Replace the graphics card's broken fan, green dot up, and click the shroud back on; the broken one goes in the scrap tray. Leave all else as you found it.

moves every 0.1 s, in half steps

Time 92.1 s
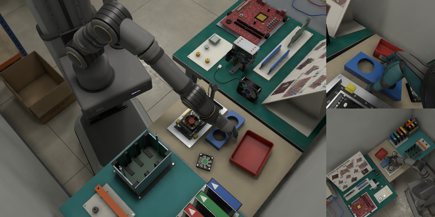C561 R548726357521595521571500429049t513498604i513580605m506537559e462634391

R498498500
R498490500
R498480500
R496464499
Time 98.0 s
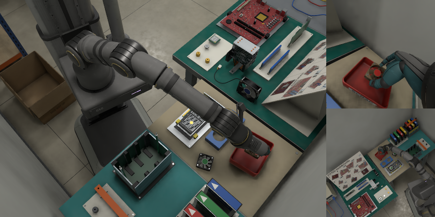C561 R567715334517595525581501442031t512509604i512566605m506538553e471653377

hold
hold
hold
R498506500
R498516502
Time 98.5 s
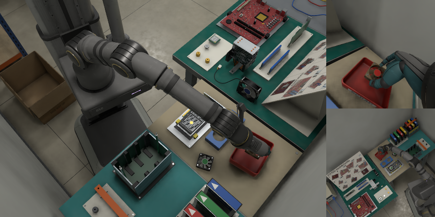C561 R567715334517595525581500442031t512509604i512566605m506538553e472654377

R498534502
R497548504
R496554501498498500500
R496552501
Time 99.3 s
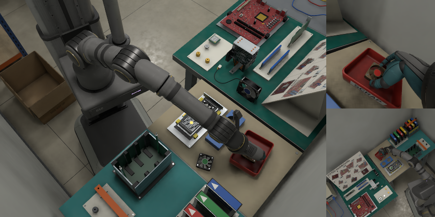C561 R567727334517596524582500442031t512509604i512566605m506538553e472657375

hold
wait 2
Rt501507500i501492499
R500498500t500499500i500499500
Ri500501500
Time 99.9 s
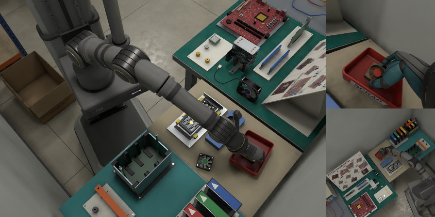C561 R567727334517596524582500442033t513507604i512566606m506538553e473657375

R498496500t500499500i500502500
R498488500t500499500i500502500
R498478500t500498500i500503500
R498458500t500495500i500507500m500499503
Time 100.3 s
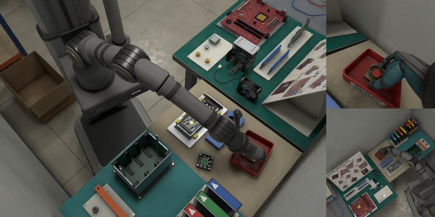C561 R567725334517596524582500442036t513505604i512570606m506538553e472657375

R498442500t500497500m500500505
R492432499500506500500t500499500m500500505
R486432498500512500500m500500505
R474446496500522500500t500501500m500499504
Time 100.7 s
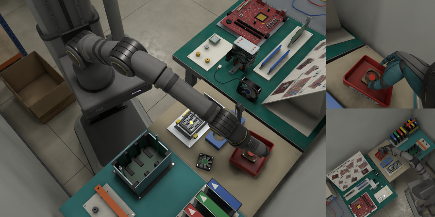C561 R566715334518596524580500439040t513503604i512575606m506537559e471652377

R465460494500530498500m500499504
R456480495500538498500
R448490493500544498500
R444498492500548498500
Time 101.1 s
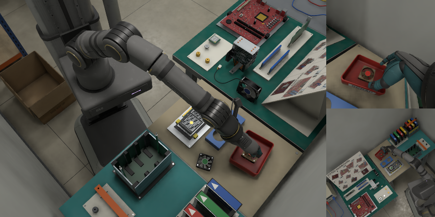C561 R559712333523595520566499425040t513504604i512575605m506536562e468644383

R442500492500550498500
R442502492500550498500
R444502492500550500500
R444502492500550500500
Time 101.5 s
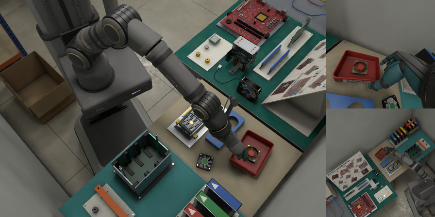C561 R551713332528595513543499410040t513504604i512575606m506536563e468638392

R444500492500550498500
R444500492500550498500
R445500491500552498500
R444502492500552500500
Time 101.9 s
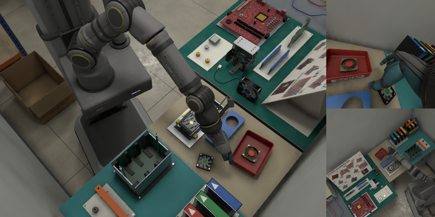C561 R542713331532595505518500402040t513504604i512575605m506536563e470636403

R444502492500550500500
R446502493498550498500
R446502493498550498500
R448504493500548498500
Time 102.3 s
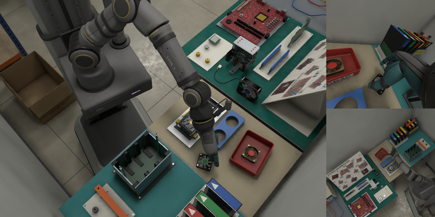C561 R534714329533594496491499400040t513504604i512575605m506536563e473637412

R451508492500546500500
R457514493500540500500
R466518494500532500500
R478520496500520500500
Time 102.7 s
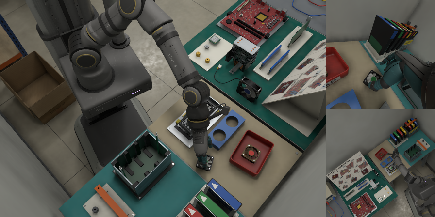C561 R528716328532594490470500405040t513504604i512575605m506536563e476641417

R486520498500512500500
hold
hold
hold
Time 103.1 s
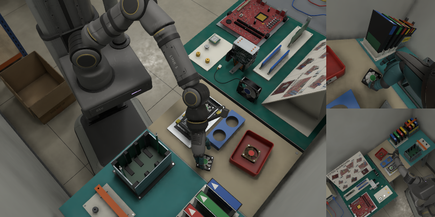C561 R527718328531594489467500406040t513504604i512575605m506536563e477642418

hold
R498500498
hold
Rt500498500i500502500
R498506498
R498514498t500498500
R498528498
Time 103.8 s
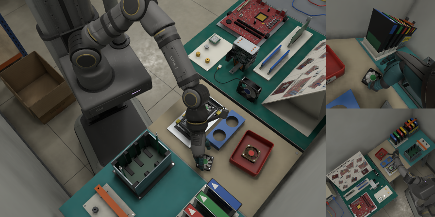C561 R527719328531594489467500406042t512502604i512577606m506536563e478643418

R498538498500500498500
R498542498
R498540498
R498532498
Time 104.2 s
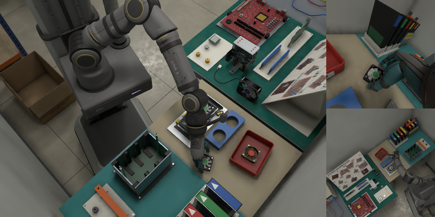C561 R527726328532594489467500406042t512502604i512577606m506536563e480646417

R500522498
hold
hold
R498502500
R498500500
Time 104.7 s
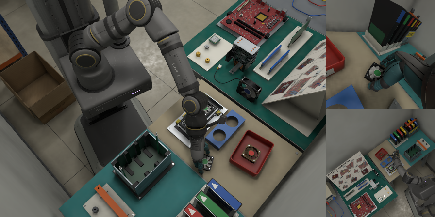C561 R527728328532594489467500406042t512502604i512577606m506536563e481647417

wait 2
Rt500503500i500498500
Rt500505500i500496500
hold
Rt500504500i500496500
Rt500504500i500496500
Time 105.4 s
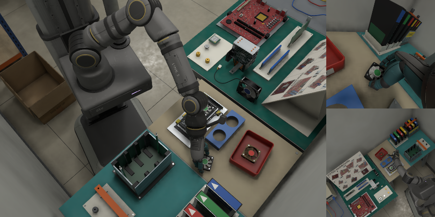C561 R527728328532594489467500406035t512507604i512572606m506536563e481647417

Ri500496500
Rt500504500i500496500
Rt500504500i500496500
Rt501502500i501498500
Rt501507500i501493500m500500498
Rt501512499i501488499m500500497
Rt501513498i501487498
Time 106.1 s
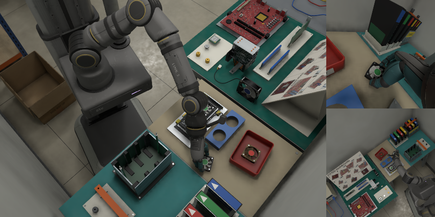C561 R527728328532594489467500406030t513510605i513568606m506536561e481647417

R498498498t501515498i501486498m500500497
R498490498i501486498m500500497
R498480498
R498460500m500500497
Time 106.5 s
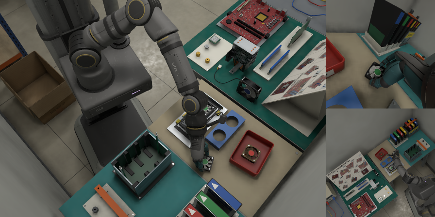C561 R527726328532594489467500406029t513511604i512568605m506537557e481647417

R498442500
R497430504500496500500
R497426508500492500500m500500498
R493436515500482500500
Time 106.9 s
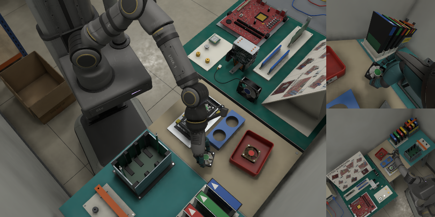C561 R527717328532594489468500405029t513511604i512568605m506537555e477642418

R492450525500474500500
R488468532500464500500t500515498m500501499
R487484540500458500500
R484494546502454500500
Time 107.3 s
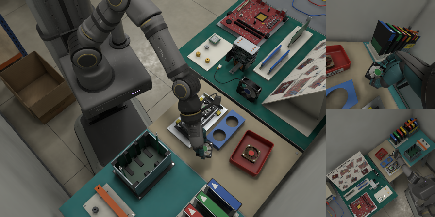C561 R525711333533594494484500401030t512511604i512568605m506537553e469634418

R486498548502452500500
R486498548502450500500
R486500548500450500500
R486500548500450500500
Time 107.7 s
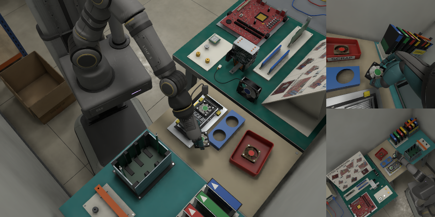C561 R523711342533594505514500401030t512511604i512568605m506538553e458626415

R485500550500450500500
R485498550502450498500
R486496548502450498500
R486494546500452498500
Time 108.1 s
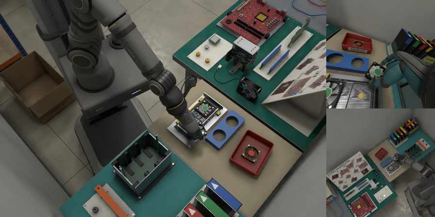C561 R521712350531594514540501408030t512511604i512568605m506538553e447622408

R486494544500454500500
R488496545498456500500
R488498545500454500500
R491504539500458498500
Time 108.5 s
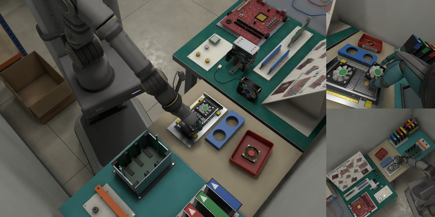C561 R518712357526594520560501420030t512511604i512568605m506538553e438621404

R494514534500464498500
R498522522500474498500
R498530514
R497530508500492500500
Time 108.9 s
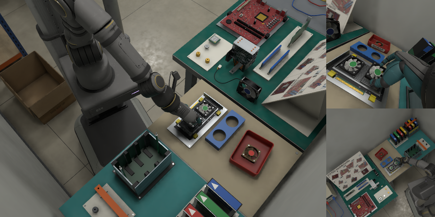C561 R518714361524594524570500429030t512511604i512568605m506538553e437621401

R498526502500496500500
Re506504487
R498508498
hold
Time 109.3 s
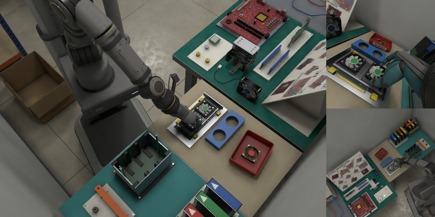C561 R518718362524594524571500430030t512511604i512568605m506538553e438622398

hold
hold
hold
R500502502
R500504502
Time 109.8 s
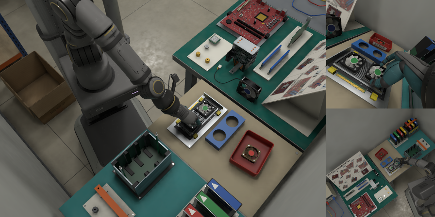C561 R518718362524594524571500430030t512511604i512568605m506538553e438622398

R498508502500502500500
R498510502
R498512500
R500512500
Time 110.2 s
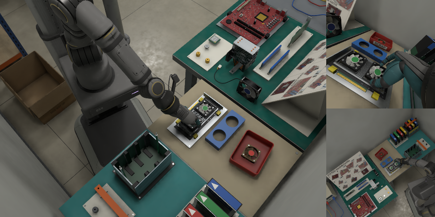C561 R518719362524594524571500429030t512511604i512568605m506538553e438622397

R501510496
R503508496
R498504500
R496504501
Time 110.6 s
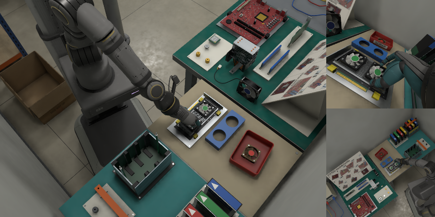C561 R518721362524594524571500429030t512510604i512568605m506538553e438622396

hold
R498504500
R500502498
hold
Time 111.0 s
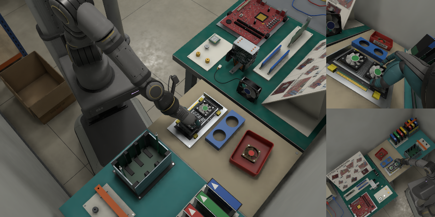C561 R517721362524594524571500429030t512511604i513568605m506538553e438622396

hold
hold
hold
R500500498
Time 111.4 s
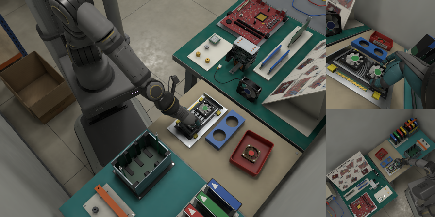C561 R518721362524594524571500429030t513511604i513568605m506538553e438622396

hold
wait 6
Rt501514498m500500499
Rt501507500i501493500
R500500500t500499500i500501500m500500501
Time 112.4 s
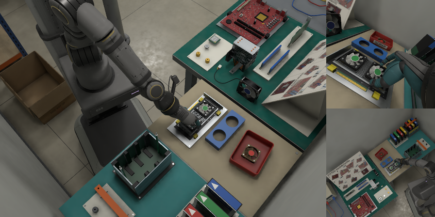C561 R518721362524594524571500429030t513510604i513568605m506538553e438622396

Rm500500501
R500498500t500499500i500502500
R500494500t500498500i500502500
R498488500t500497500i500503500
R500478498t500491500i500508500m500499503
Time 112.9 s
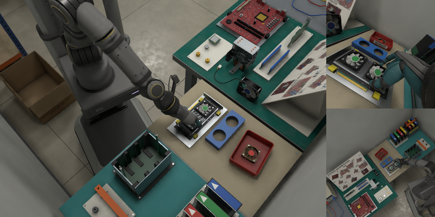C561 R518720362524594524571500429035t513508604i513571605m506538554e438622397

R505470497t500489500i500511500m500500505
R521464494498500500500m500500505
R542466493m500500505
R571474486498498502500m500499504
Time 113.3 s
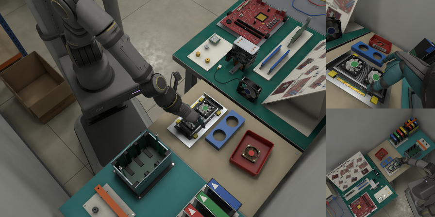C561 R520715362524594523571500429050t512497604i513582605m506537559e438621400

R594484482
R613496479497498504500
R617506478495498503500
R605514481495498503500
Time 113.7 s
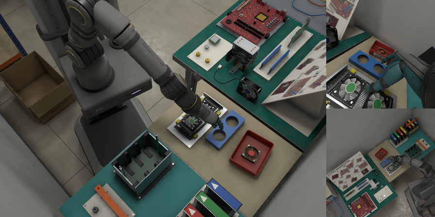C561 R533714359522595523572500430050t513496604i513582605m506536562e450625397

R584518484
R555518489
R532516493498500500500
R513512498
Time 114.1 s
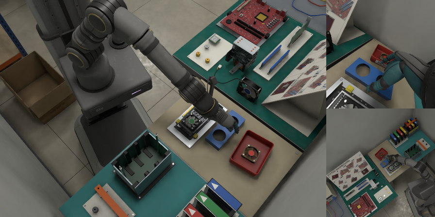C561 R547717357521595522572500431050t513496604i513582605m506536562e459630396

R504506499
hold
hold
hold
R498506500
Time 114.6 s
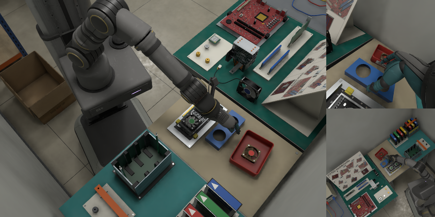C561 R547717357521595521572500431050t513496604i513582605m506536562e460631396

R498512500
R500524500
R500534498
R498538498
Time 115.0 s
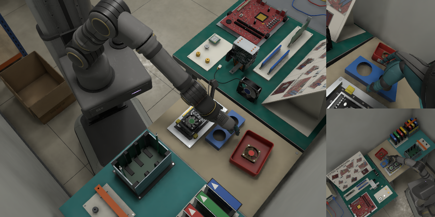C561 R548721357521595521572500431050t513496604i513582605m506536562e461632394

R498534498
R498528498
R500518500
R498512500
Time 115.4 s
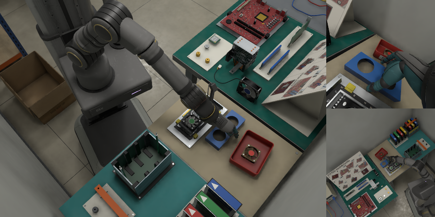C561 R548726357521595521572500431050t513496604i513582605m506536562e462634392

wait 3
R500498498
hold
hold
Rt500503500i500497500
Rt500506500i500495500
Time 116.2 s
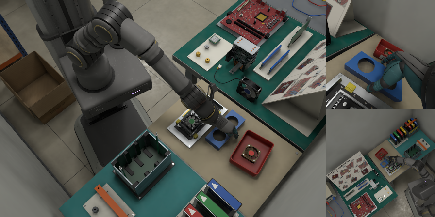C561 R548726357521595521572500431049t513497604i513582605m506536562e462634391

Ri500495500
Rt500505500i500495500
Rt500505500i500495500
Rt500505500i500495500
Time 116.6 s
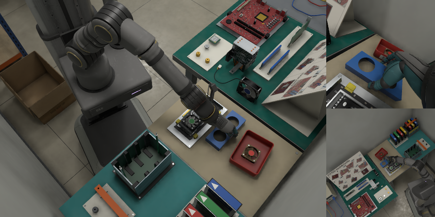C561 R548726357521595521572500431039t513504604i513575605m506536562e462634391

Rt500505500i500495500
Rt500506500i500493500
Rt501514500i501485500m500500498
Rt502521498i502479498m500500497
R498498500
R498492500t501522497i502479497m500500497
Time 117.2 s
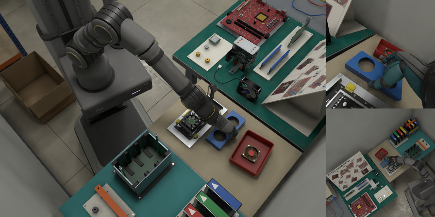C561 R548726357521595521572500431036t513506604i513572605m506536559e462634391

R498482500m500500497
R498464498
R498448500t501522498m500500497
R491434503
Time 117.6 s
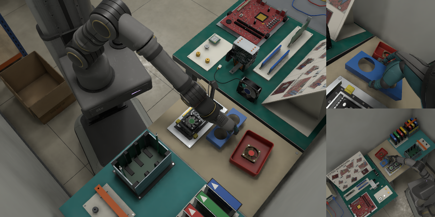C561 R548721357521595521572500431036t513506604i513572605m506536556e461632393

R483428507
R462436518m500501498
R440450528502502500500
R416468538
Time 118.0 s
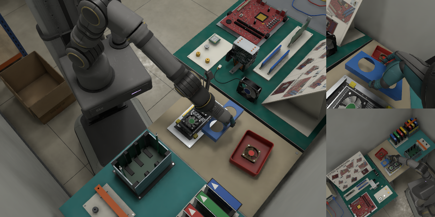C561 R542711360521595522572500430037t513506605i513572605m506537553e455627399

R403484546
R403498546500502502500
R416506540
R438510528
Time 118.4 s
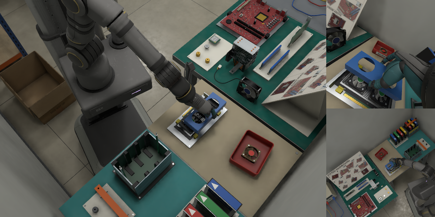C561 R528711367521595521571500430037t513506605i513572605m506537553e443621405

R461510516
hold
hold
R496502499
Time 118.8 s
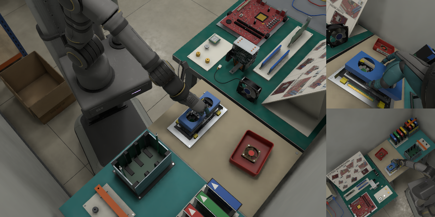C561 R524712368521596521571500430037t513506605i513572605m506537553e440620406

hold
hold
hold
R500510500
R498518500
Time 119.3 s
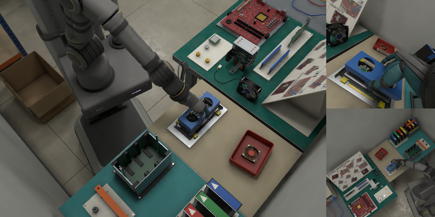C561 R524712368521596521571500430037t513506605i513572605m506537553e440621406

R498526500
R498526500
R498522500
R498518498
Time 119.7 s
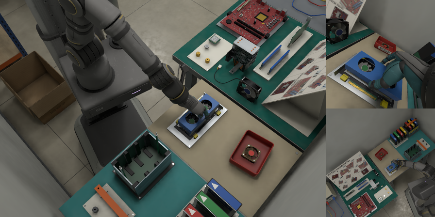C561 R524716368521596521571500430037t513506605i513572605m506537553e441621404

R500518498
R500516498t503522498i501479498m500501499
hold
R498506500500500498500
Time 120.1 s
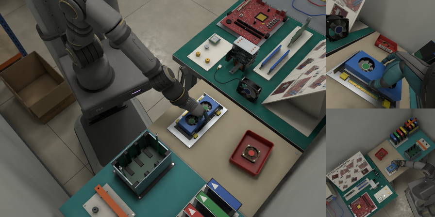C561 R524719368521596521571500430037t514506605i513572605m506538552e442622401

hold
hold
hold
hold
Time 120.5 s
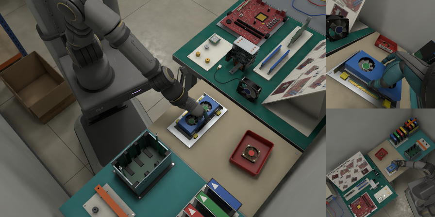C561 R524719368521595521571500430037t514506605i513572605m506538552e441622399

hold
R500504498t501526496i501475496
R500510498t502535492i503466492m500500501
R498518498t502536491i503465491
R498522498t503537491i504464491e496510463
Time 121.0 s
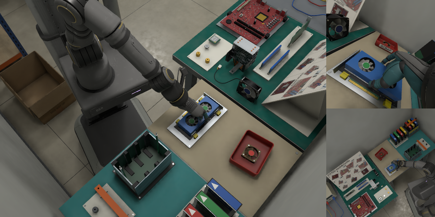C561 R524720368521595521571500430037t513506604i513572605m506538553e441623397

R498524498e497512459
R500528498e497514457
R502528500e501514462
R502526500502502502500e501512470
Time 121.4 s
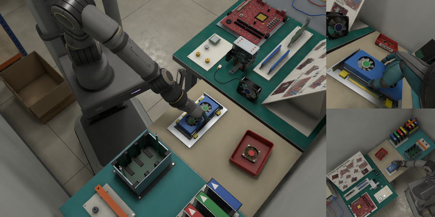C561 R524722368522595521571499430037t516506604i515572605m506538553e440623393

R502512500e505504495
R502498500
R502492500
R502488500
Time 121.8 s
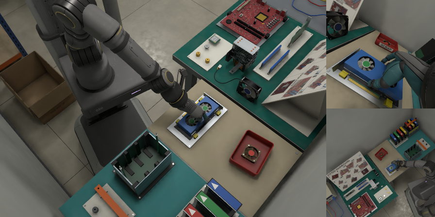C561 R524721368521595521571500429037t515506604i515572605m506538553e441623395

R502488500
hold
hold
hold
